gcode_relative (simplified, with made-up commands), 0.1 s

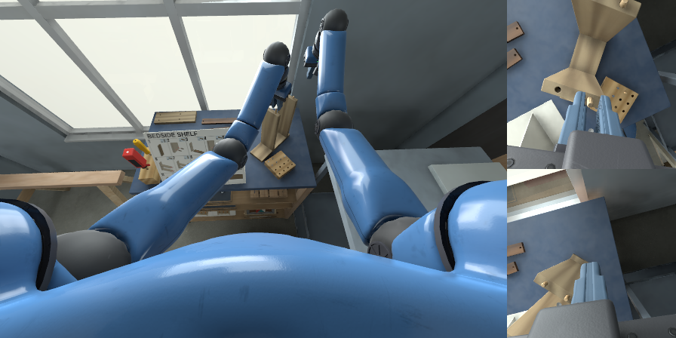R 794 -276 1220, 37 -2 -93, -6 -100 0, 0. L 660 -125 1176, 20 -15 -97, -59 -80 0, 16. Base. Head -2 62. Camera 95 -3 1677, 47 -2 -88, -4 -100 0

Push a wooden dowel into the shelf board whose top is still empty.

T1 G91 G1 X0.0 Y0.0 Z0.0 A0.0 B0.0 C0.0 S0.1
T2 G91 G1 X0.4 Y-0.1 Z-0.4 A0.0 B0.0 C0.0 S0.1
